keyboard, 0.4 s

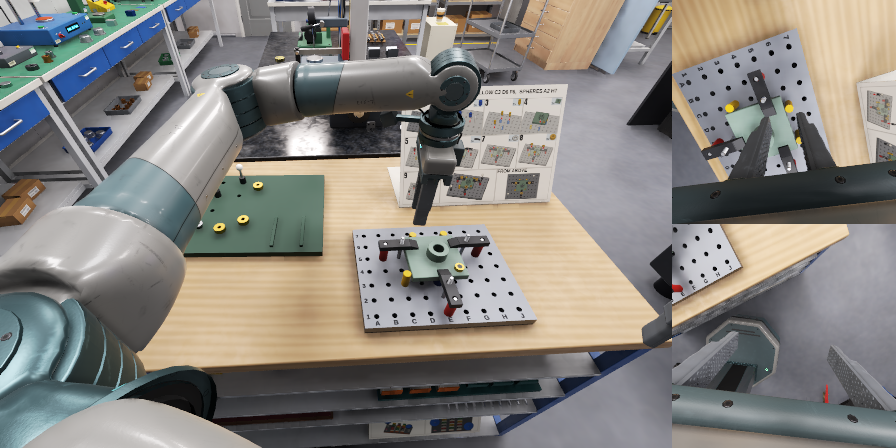R 428 342 126, 0 100 0, 86 0 -51, 128. L 169 427 462, 1 100 1, 12 -1 99, 37. Base. Head 31 45. Camera 566, 0 71 71, 100 0 0

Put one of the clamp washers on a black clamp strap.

L> a97 r1 w15 e7
